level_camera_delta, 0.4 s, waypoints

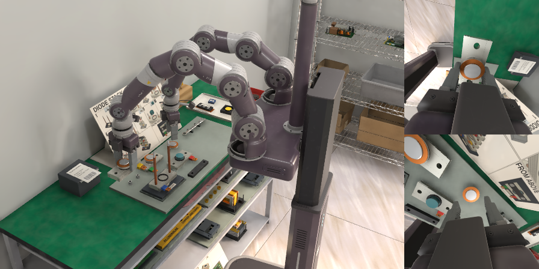R -132 1237 1887, 0 100 0, -33 0 94, 58. L -262 1065 1436, 0 100 0, -84 0 54, 51. Base. Camera 1324, 0 55 83, 100 0 0

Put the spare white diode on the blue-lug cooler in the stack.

R501514500500500500516 L500499500500500500490 B500500500
